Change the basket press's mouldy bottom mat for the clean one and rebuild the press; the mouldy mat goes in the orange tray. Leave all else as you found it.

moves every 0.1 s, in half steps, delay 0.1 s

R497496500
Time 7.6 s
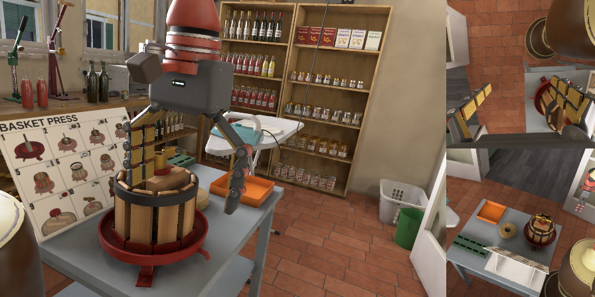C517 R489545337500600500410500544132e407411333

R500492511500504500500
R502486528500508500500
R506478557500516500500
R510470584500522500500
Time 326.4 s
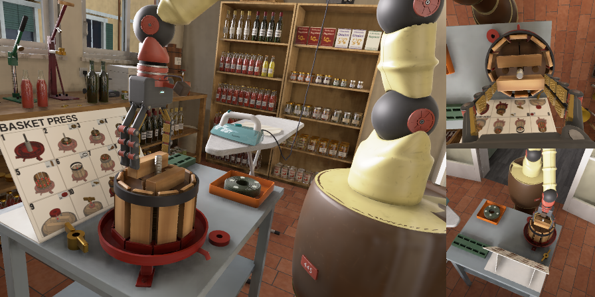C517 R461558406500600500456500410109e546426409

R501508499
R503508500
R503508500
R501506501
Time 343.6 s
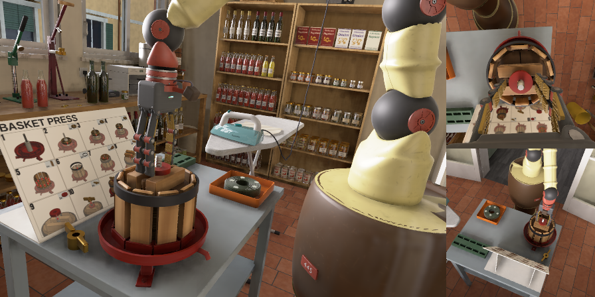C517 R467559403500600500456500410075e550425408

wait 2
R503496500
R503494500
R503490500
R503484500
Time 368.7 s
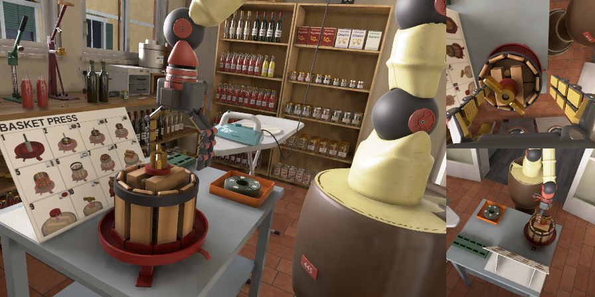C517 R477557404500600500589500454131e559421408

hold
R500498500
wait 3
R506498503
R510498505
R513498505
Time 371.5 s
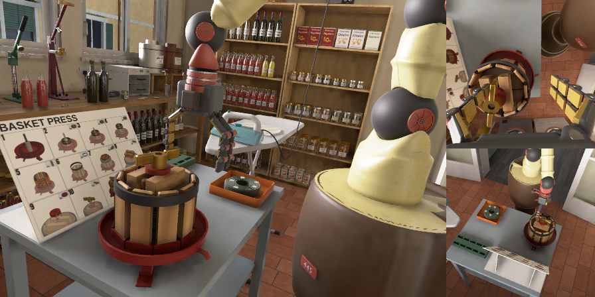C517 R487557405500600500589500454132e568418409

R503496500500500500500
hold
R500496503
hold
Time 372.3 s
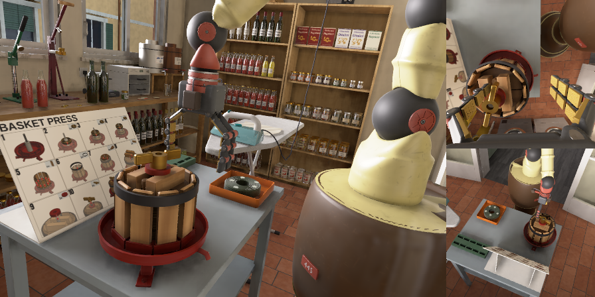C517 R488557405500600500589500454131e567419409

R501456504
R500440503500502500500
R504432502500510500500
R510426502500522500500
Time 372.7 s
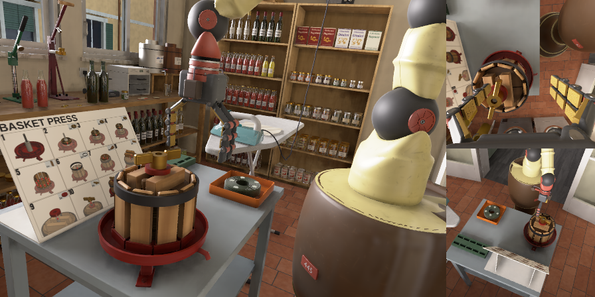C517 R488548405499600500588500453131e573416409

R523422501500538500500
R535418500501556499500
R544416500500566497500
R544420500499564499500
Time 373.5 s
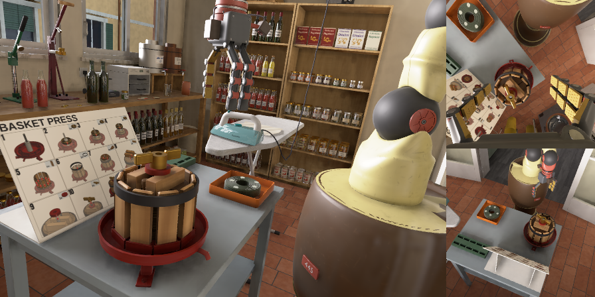C517 R499521405499600501542501409131e596410410

hold
hold
hold
hold
hold
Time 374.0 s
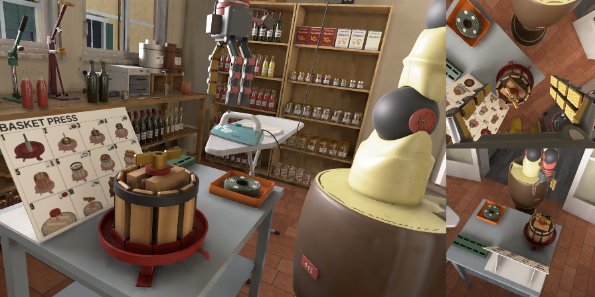C517 R499520405500600500539500408131e596410410

R503498503
hold
hold
R501498501
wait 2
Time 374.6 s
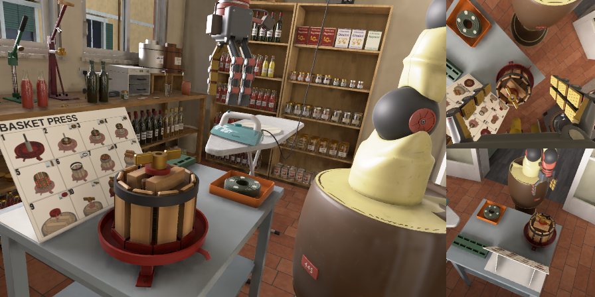C517 R499520405500600500539500408131e596410410

hold
hold
hold
hold
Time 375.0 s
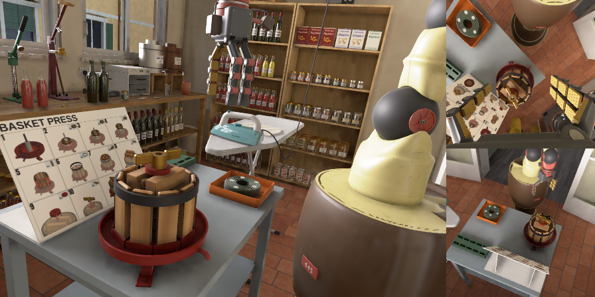C517 R499520405500600500539500408131e596410410

done
